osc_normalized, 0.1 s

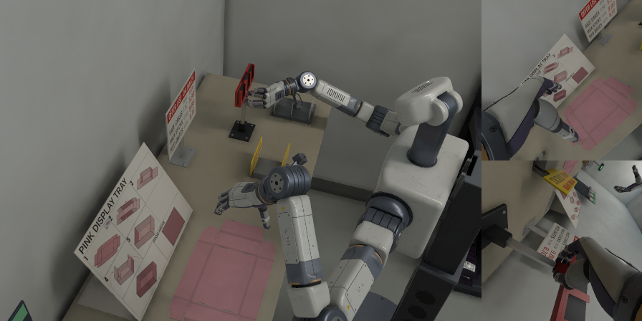R 699 -210 1020, 96 25 -13, -25 97 1, 17, tips 15 29 124, 23 61 125, 6 61 125, -10 43 56, -22 42 51. L 369 385 1185, 0 0 -100, -100 0 0, 96, tips 15 12 123, 21 -106 124, 4 -106 125, -13 -107 122, -28 -104 102. Base. Camera -9 1149 2219, 33 -63 -70, -86 -50 4

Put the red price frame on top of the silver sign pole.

[0.003, 0.000, -0.015, 0.000, 0.000, 0.000, 0.96, 0.000, 0.000, 0.000, 0.000, 0.000, 0.000, 0.000, 0.000, 0.000, 0.000, 0.000, 0.000, 0.000, 0.000, 0.000, 0.000, 0.000, 0.000, 0.000, 0.000, 0.000, -1.00, 0.000, 0.000, 0.000, 0.000, 0.000, 0.000, 0.000, 0.000, 0.000, 0.000, 0.000, 0.000, 0.000, 0.000, 0.000, 0.000, 0.000, 0.000]
